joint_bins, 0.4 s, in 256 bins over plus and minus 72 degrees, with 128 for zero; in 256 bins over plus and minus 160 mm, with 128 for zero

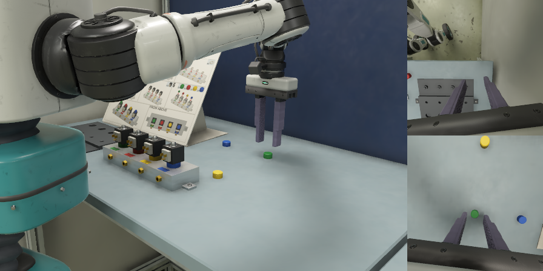R joints 104 32 -118 58 -69 79 41, 598 -300 39, 0 0 -100, 34 94 0, 43. L joints 109 74 -94 100 98 -103 -164, 420 421 136, 0 0 -100, 19 98 0, 46. Torso joints 357. Base. Camera -366 -581 339, 86 42 -28, 44 -90 1

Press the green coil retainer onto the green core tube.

123 128 128 127 127 123 128 86 128 128 128 128 128 128 128 92 128 128 128 128
